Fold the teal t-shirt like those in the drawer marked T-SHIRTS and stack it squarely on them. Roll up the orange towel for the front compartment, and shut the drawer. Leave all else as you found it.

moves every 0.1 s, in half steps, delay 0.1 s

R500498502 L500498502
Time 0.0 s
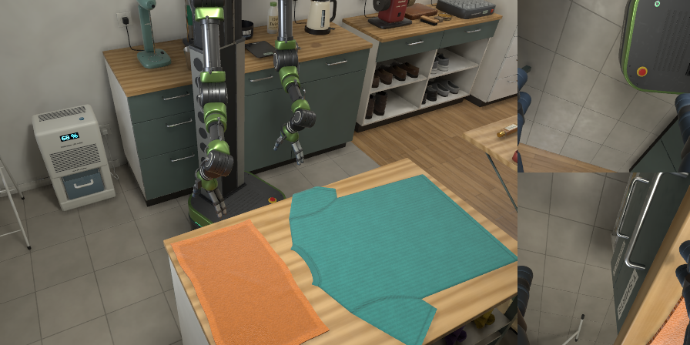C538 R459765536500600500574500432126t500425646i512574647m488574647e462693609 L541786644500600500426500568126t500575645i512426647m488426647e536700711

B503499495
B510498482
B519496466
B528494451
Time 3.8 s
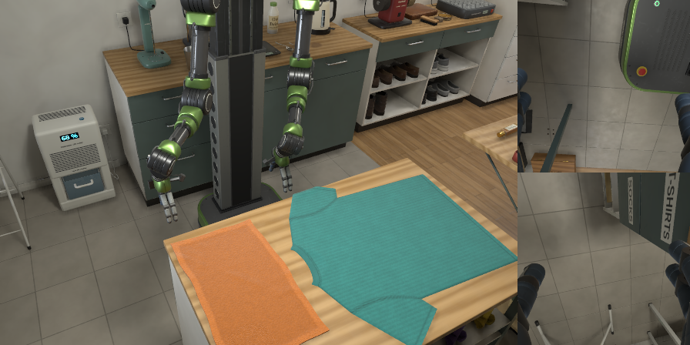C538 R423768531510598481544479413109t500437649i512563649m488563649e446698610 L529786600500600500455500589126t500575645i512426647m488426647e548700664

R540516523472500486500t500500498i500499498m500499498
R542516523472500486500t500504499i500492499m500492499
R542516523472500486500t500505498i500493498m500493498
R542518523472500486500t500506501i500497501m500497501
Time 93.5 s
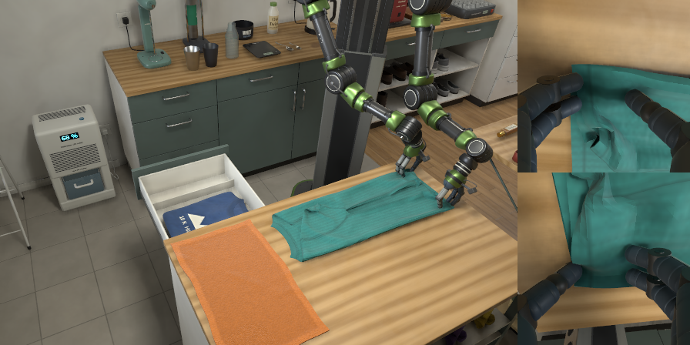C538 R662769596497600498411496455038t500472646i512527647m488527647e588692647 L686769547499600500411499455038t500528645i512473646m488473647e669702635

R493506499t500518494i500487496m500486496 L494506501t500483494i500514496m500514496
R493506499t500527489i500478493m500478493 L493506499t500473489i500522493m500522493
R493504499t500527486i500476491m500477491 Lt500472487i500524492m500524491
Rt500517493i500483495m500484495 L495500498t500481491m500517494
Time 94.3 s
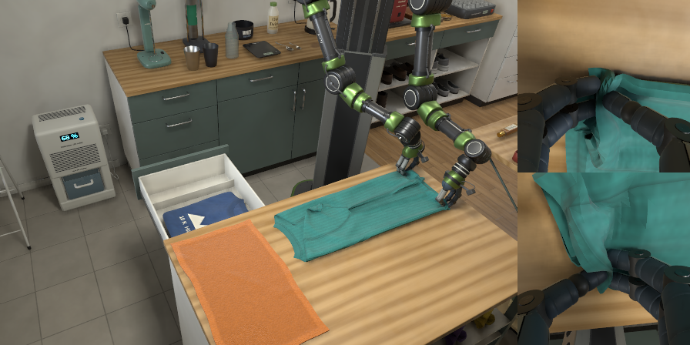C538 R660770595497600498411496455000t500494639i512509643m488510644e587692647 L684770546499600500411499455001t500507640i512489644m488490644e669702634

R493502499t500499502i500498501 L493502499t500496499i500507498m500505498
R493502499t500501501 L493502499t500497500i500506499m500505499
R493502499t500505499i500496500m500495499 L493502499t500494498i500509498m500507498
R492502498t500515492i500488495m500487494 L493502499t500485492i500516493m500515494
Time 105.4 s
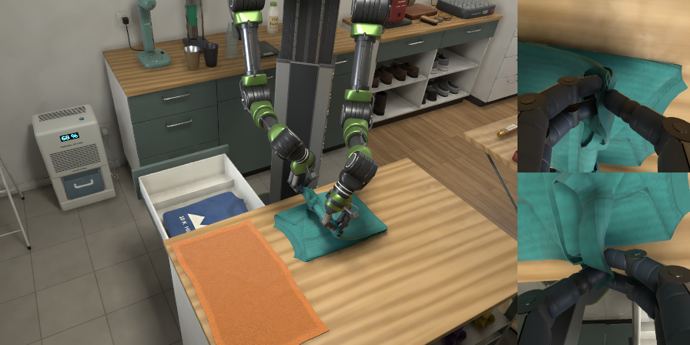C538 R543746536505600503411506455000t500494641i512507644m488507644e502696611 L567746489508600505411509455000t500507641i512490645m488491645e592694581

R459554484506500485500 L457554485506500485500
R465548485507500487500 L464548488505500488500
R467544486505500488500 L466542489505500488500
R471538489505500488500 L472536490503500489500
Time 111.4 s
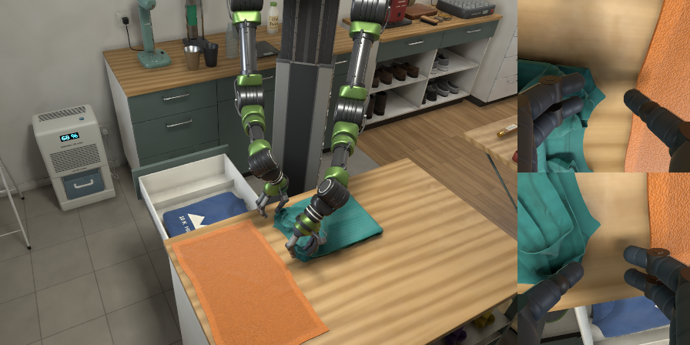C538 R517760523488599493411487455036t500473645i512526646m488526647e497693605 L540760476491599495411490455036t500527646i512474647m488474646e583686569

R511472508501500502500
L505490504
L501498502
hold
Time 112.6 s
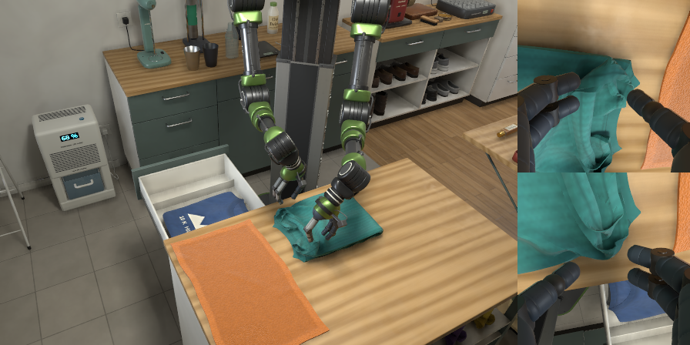C538 R533750531487599494412486455043t500470645i512529646m488529647e502696610 L556750484489599494411488455043t500530646i512471647m488471647e592694581

R578488542t500498500i500502500m500502500 L579488541i500498500m500498500
R579492541 L580492543498500501500
R579494541 L581496544t500501500
R579498541498500501500m500501500 L581498544498500501500t500501500
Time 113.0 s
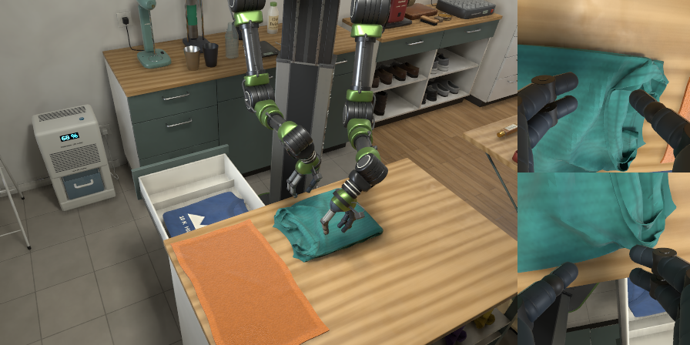C538 R546748537487599494412486455046t500468645i512531646m488531647e506696613 L569747491488599494412486455046t500532646i512469647m488469647e597698589

R578500542t500499500i500501500m500501500 L580498543i500499500m500499500
R578500542 L580500543499500503500t500501500
R577500540t500499500i500501500m500501500 L580500543t500502500i500499500m500499500
R577500540498500501500t500499500i500501500m500501500 L580498543t500501500i500499500m500499500
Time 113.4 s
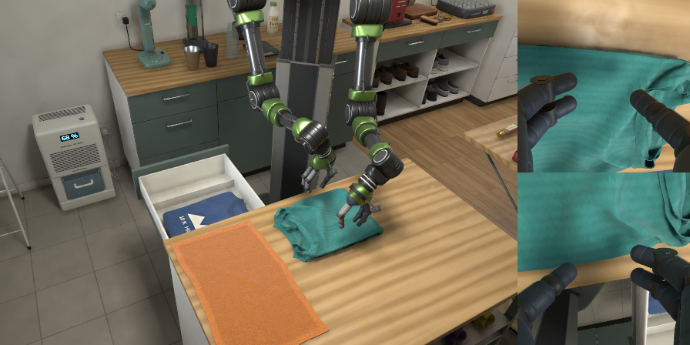C538 R559748544487599493412485456048t500467645i512532646m488532647e510697616 L583747498487599493412485455047t500533646i512468647m488468647e600701596

R577500540t500499500i500501500m500502500 L580498543t500501500i500499500m500499500
R577502540499500503500t500499500i500501500 L580498543500500500500t500501500i500499500m500499500
R577502540t500499500i500502500 L581498544i500498500m500498500
R577504540t500499500i500501500 L583498543499502503500t500501500
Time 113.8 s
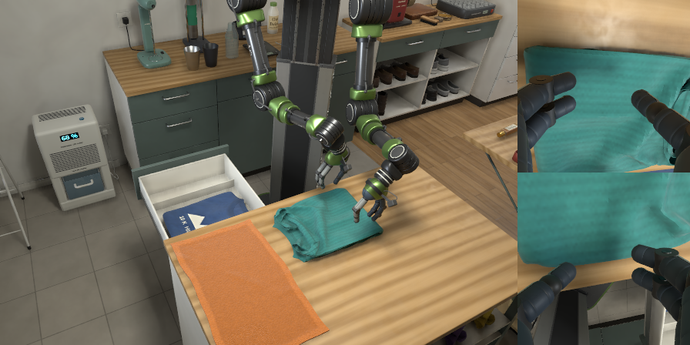C538 R572748550485599492412484456050t500466645i512533646m488533647e515696617 L597747504486599492412484455049t500534646i512467647m488467647e603702601

R571504538 L578498542i500499500m500499500
R551502527 L556500531
hold
L508498507
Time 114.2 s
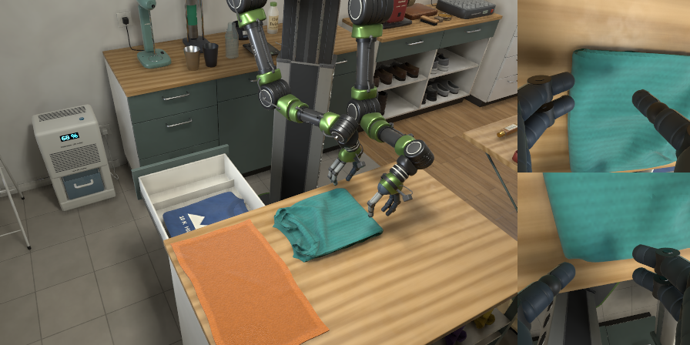C538 R585749556485599493412483456051t500465645i512534646m488533647e520694617 L610747511484598492412482456051t500535645i512466647m488466646e605703604

hold
R497498504
hold
R502506504497500499500 L498508505499498498500
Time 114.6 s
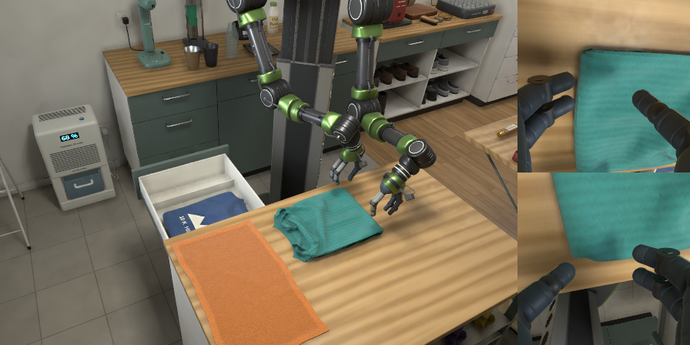C538 R585749556485599493412483456051t500465645i512534646m488534647e521694617 L611748511484598492412483456051t500535645i512466647m488466646e606703605

R507522505 L496524509495498496500
R510538506494500497500 L494540515493500492500
R512544505 L493546515492500489500
R512544505493500495500 L493546515492500489500
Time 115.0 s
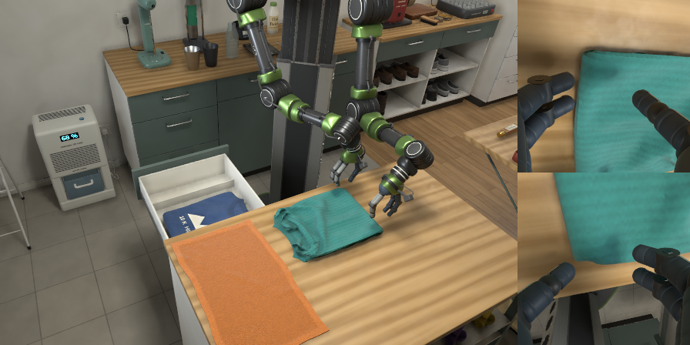C538 R587752556485599491412483456051t500465645i512534646m488534647e521694618 L611751512486599491412484456051t500535645i512466647m488466646e605703607

R512540505494500494500 L493544513492500489500
R507538505494500494500 L495540512492500489500
R506532503493500495500 L496534509492500489500
R502528504 L498530508492500490500
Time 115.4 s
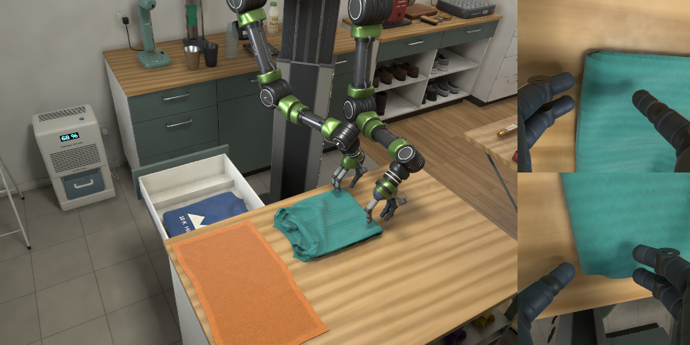C538 R589759557488599488411484456051t500465645i512534646m488534647e521695619 L610759514493599486411487457051t500535645i512466647m488466646e603704612

R502524504495500496500 L497526506
R499524503 L497524504
R499522503 L497522504
R498520501500500500500 L498520501
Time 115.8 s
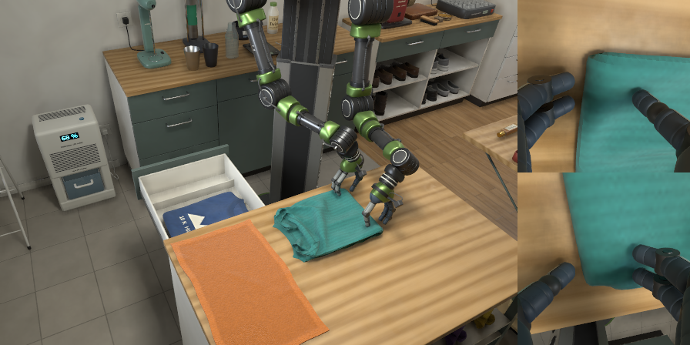C538 R589764557490598485411485457051t500465645i512534646m488534647e520695620 L610764515497599483410490457051t500535645i512466647m488466646e602704614

R498518501 L498518501
R499516503 L498516501
R499514503 L499514503
R499512503 L499512503
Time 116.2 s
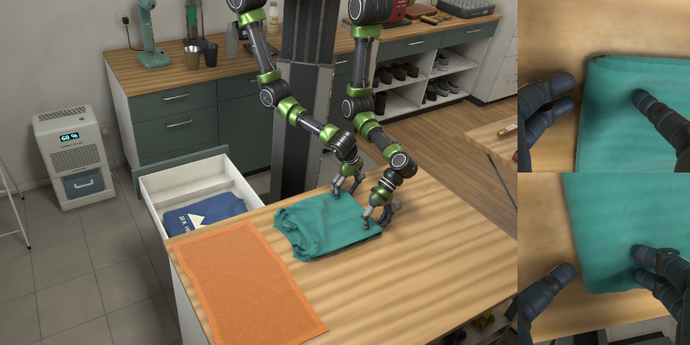C538 R589767557490598486411485457051t500465645i512534646m488534647e520695619 L610767515497598483410490457051t500535645i512466647m488466646e602704614

R499510503 L499508503
hold
L498502501
hold
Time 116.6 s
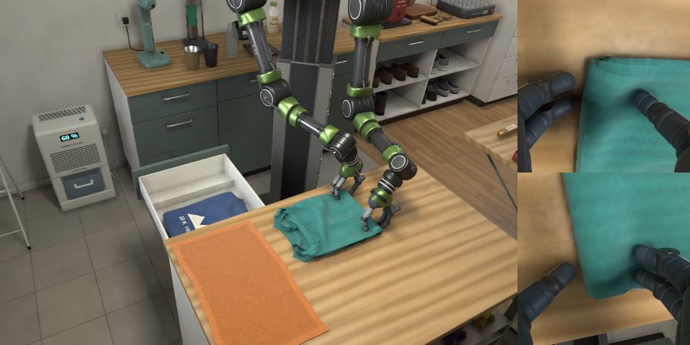C538 R590769557490598485411485457051t500466645i512534646m488534647e521695619 L610769515497598483410489457051t500535645i512466647m488466646e602704614

Rt500498501
Lt500501500
hold
Rt500499500 Lt500499500
R496504500497500504500t500504500i500497500m500496500 L498500501499500503500t500494499i500504499m500504500
R496504500496500509500t500510498i500492499m500492499 L496500500497500504500t500487497i500510498m500510499
R493504499t500521495i500484497m500484497 L496500500496500505500t500477493i500518496m500518496
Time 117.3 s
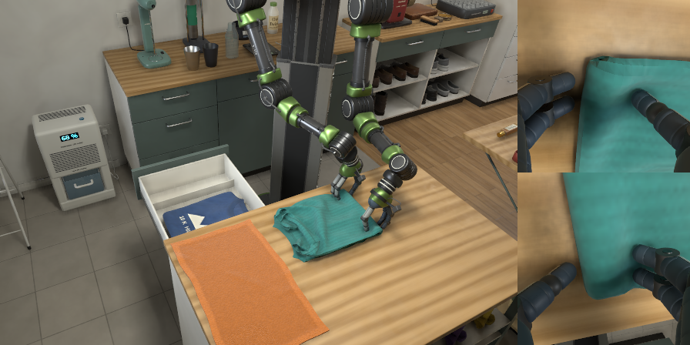C538 R590769557490598485411484457048t500467645i512533646m488533647e521695619 L610769515496598483410489457048t500532645i512468646m488467646e602704613

R491504500497500506500t500524492i500481495m500481495 L494500501497500504500t500475492i500520495m500520495
R491500500497500504500t500522492i500481495m500480495 L494498501t500481494i500517496m500517496
R494500501497500504500t500512496i500487497m500487497 L493498499499500503500t500491497i500509498m500509498
R494500501t500501501i500496500m500496500 L493498499t500500502i500501501m500501501
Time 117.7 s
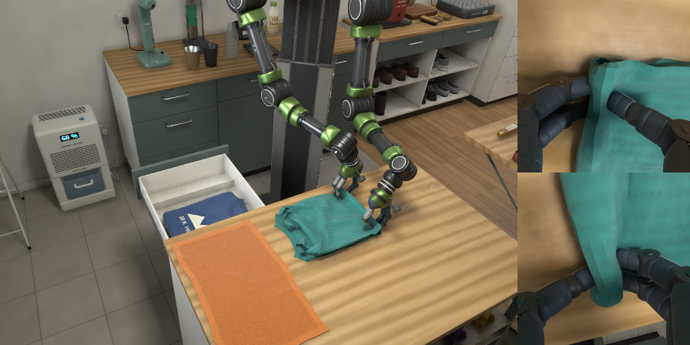C538 R588769556486598483412480457007t500491638i512515643m488516643e521695619 L609769514494598482411487457006t500510639i512486642m488486642e602704614

R494500501497502504500t500491505i500504502m500503502 L495498498499500503500t500509505i500495503m500494503
R493500499t500486506i500509503m500508503 L495498498t500514506i500491504m500490504
R493500499497500504500t500488505i500507503m500507503 L495498498497502504500t500512505m500493503
R493500499497500504500t500491503i500506502m500506502 L493498499t500509503i500496501
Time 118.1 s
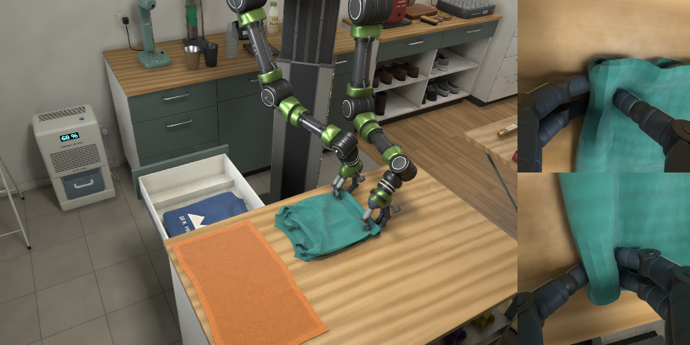C538 R588769556484597482412478458021t500481644i512520645m488519645e521695619 L608769514493598481411485457022t500519644i512480646m488480646e602704613

R493500499497500504500t500497501i500500501m500501501 L493498499t500504501
R493502499498500505500t500505499i500495499m500495499 L493500499497500504500t500493498i500506498m500506498
R493502499t500515494i500488496m500487496 L495500498t500483494i500513496m500513496
Rt500526488i500480492m500480492 Lt500474488i500521492m500520492
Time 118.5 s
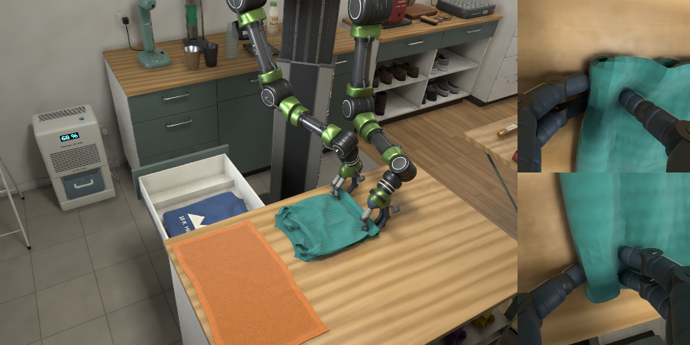C538 R587769556482597481413476458021t500481644i512520646m488519646e522695619 L607769513491598480411483458022t500520644i512481646m488481646e602704613

Rt500527485i500478490m500477490 Lt500473485i500522491m500522491
Rt500522488i500481492 Lt500479489i500518493m500518493
R499498503499500498500t500520489i500482493m500481492 L496498502501500497500t500481490m500516494
Rt500521489 Lt500479489i500518493m500517493
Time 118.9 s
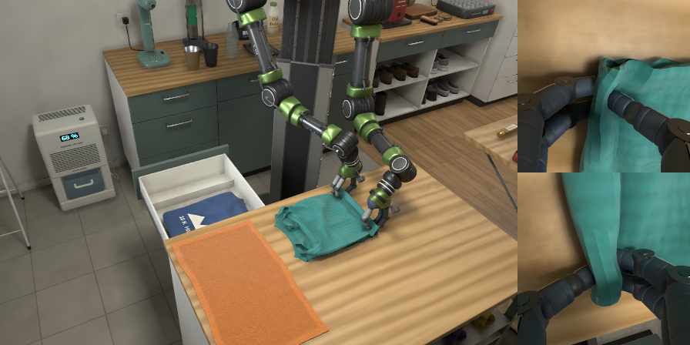C538 R586769555481596481413475458005t500490640i512512643m488513644e522694619 L607769513490597480411482458004t500510641i512489643m488489643e602704613

R498500501m500481492 L498498501t500478488i500519492
Ri500482492
Rt500522488m500480492 Lm500518492
hold
Lt500477487
Ri500481492m500480491
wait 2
Rt500523487
hold
R496496502 L496494502498500501500
R494488501499500498500 L494488501497500504500
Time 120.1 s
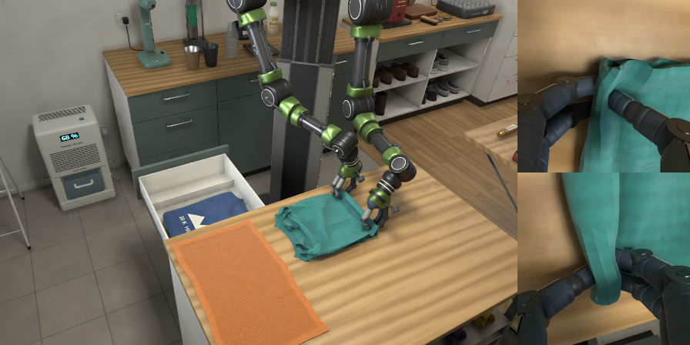C538 R586769555482596481413475458005t500490641i512512644m488512644e522695619 L607769513491598480411483458004t500510641i512489644m488490643e602704613

R490480499498500496500 L493480499496500505500
R489472497497500495500 L492474498496502505500
R489466497497500495500 L490468499496502505500
R489464497497500495500 L490464499496502505500
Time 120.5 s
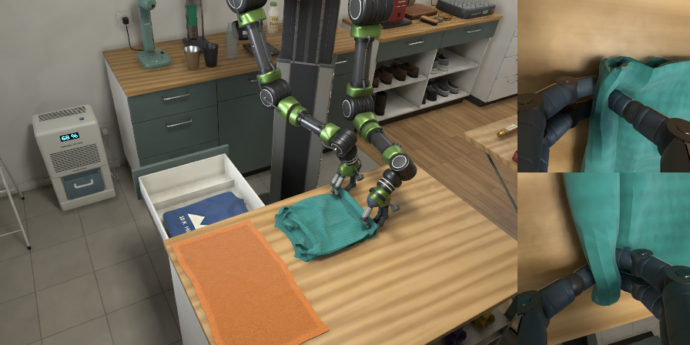C538 R585767555483597480412476458005t500490641i512512644m488512644e520696620 L606766513489597479411481458003t500510641i512489644m488490643e602704614

R487460498 L490460499495500503500
R487454498497500495500 L489456497496500500500i500519491
R486448496497500495500 L486450496496500497500
R486444496497500495500 L486444496
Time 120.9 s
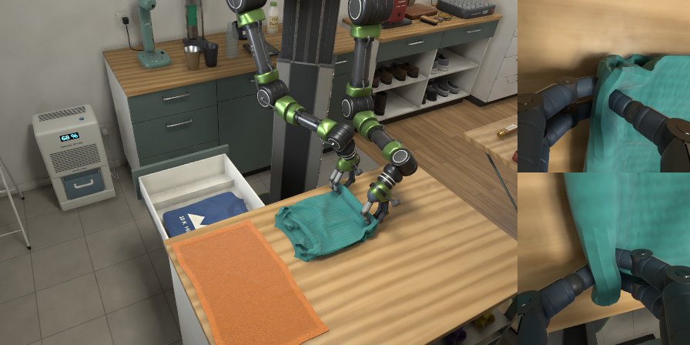C538 R584760554486597479412478459005t500490641i512512644m488512644e517697622 L604760512487596476411478459003t500510642i512489644m488490643e601704615

R486440496497500495500 L485438497498500496500
R486436496497500495500m500480491 L486436496498500496500
R485434497497498495500 L486434496497500495500
R485434497497498495500 L486434496
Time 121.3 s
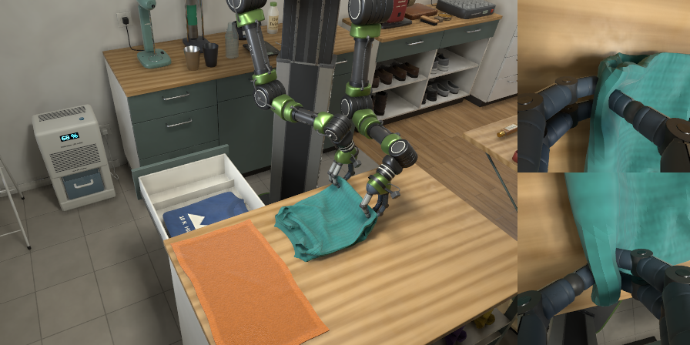C538 R582751553489597477411480459005t500490641i512512644m488512644e515698623 L602751511489596475411480459003t500510642i512489644m488490643e601705615

R486436496 L486436496498498496500
R486440496496500497500 L486438496498498496500
R487442498496500497500 L486440496
R487442498496500497500 L486440496498500496500
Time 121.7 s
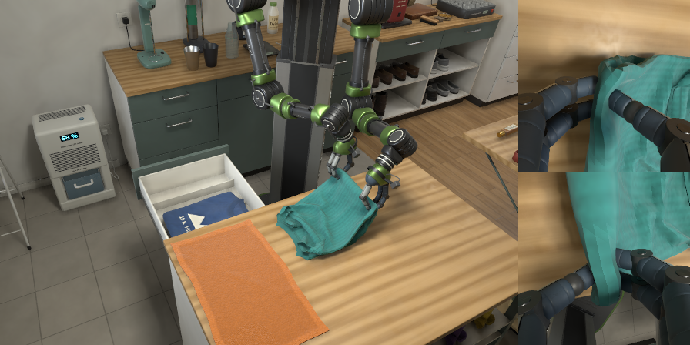C538 R580740552491597476411482459005t500490642i512512644m488512644e514698623 L600740510492596474411482459003t500510642i512489644m488490643e601704615

R487442498498500496500i500481491 L487442498
R489442497498500496500 L487442498498500496500
R487442498498500496500 L487444498
R487444498498500496500 L489444497498500496500
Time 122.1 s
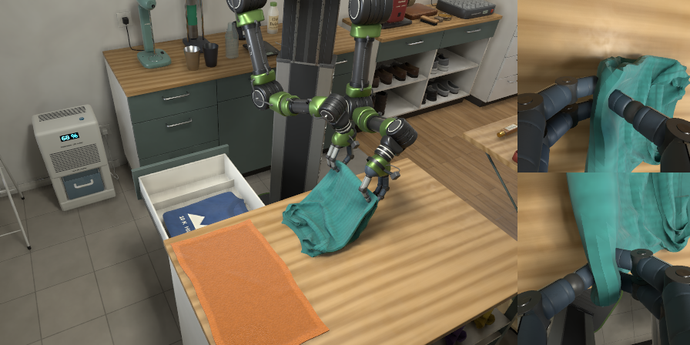C538 R578731551493596474411483459005t500490642i512512644m488512644e513698623 L598731509494596473410483459003t500510642i512489644m488490643e601704613

R487444498498500496500 L489444497
R489444497498500496500 L489444497498500496500
R489444497498500496500 L487444498
R490446499498498496500 L487444498
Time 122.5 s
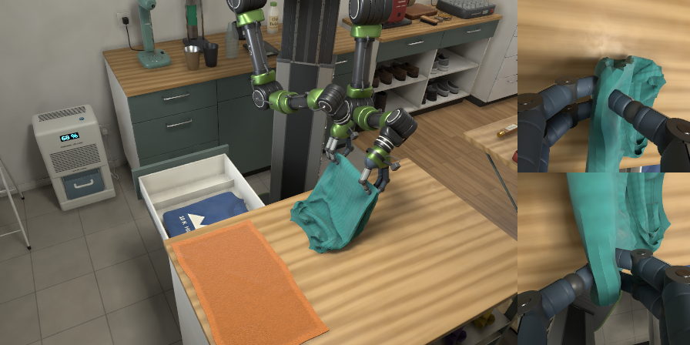C538 R576722550495596473410484459005t500490642i512512644m488512644e514698621 L597722508495596473410484459003t500510641i512489644m488490643e601704609

R490454499 L490454499499500498500
hold
R496486502497500499500
R497496504
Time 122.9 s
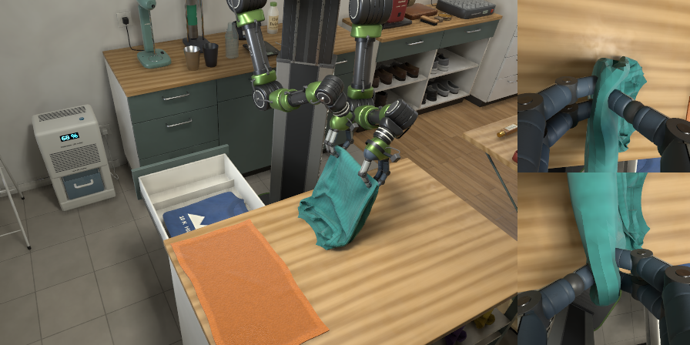C538 R575714550497596472410485459005t500490642i512512644m488512644e514697619 L595714507496596472410485459003t500510641i512489644m488490643e601703606

hold
hold
hold
hold
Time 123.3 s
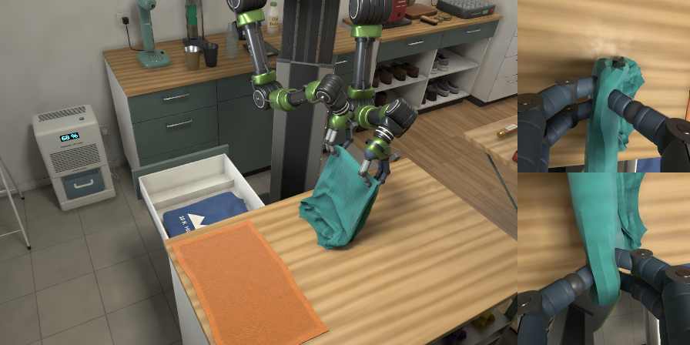C538 R575714550497596471410485459005t500490642i512512644m488512644e514697620 L595714507497596472410485459003t500510641i512489644m488490643e601703606

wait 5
R499492503 L499492503
R499480503e501482497 L499480503e500482500
R499464503e499464498 L499462503e500466500
R499448503e499450498 L497446504e500450500
R497436504e503444496 L497434504e500446496
